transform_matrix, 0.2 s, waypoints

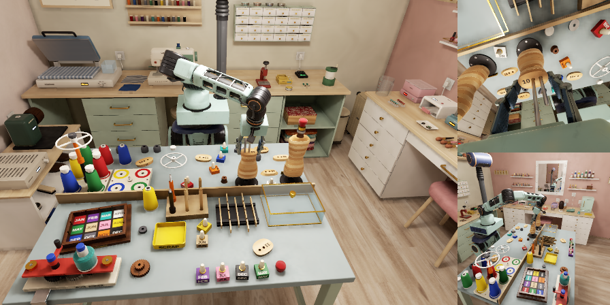R 447 213 1041, -34 0 -94, -1 -100 0, 69. Base. Camera 1389 23 1683, -82 9 -57, 9 100 3
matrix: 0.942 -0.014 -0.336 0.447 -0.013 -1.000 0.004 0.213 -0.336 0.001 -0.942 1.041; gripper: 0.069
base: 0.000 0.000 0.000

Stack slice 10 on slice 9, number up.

matrix: 0.942 -0.015 -0.336 0.447 -0.014 -1.000 0.005 0.213 -0.336 0.000 -0.942 1.040; gripper: 0.060
